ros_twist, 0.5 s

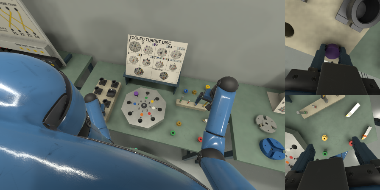R 574 -129 1076, 10 2 -99, 0 -100 -2, 94. L 275 482 864, 0 0 -100, 51 -86 0, 35. Base. Head 28 58. Camera 91 33 1742, 46 25 -85, 48 -88 0

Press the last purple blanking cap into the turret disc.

right_twist: {linear: {x: 0.000, y: 0.000, z: 0.000}, angular: {x: 0.00, y: 0.00, z: 0.00}}
right_gripper: {position: 0.094}
left_twist: {linear: {x: 0.004, y: -0.006, z: 0.080}, angular: {x: -0.01, y: 0.00, z: -0.01}}
left_gripper: {position: 0.023}
cmd_vel: {linear: {x: 0.000, y: 0.000}, angular: {z: 0.000}}
head: {pan: 0.00, tilt: 0.00}
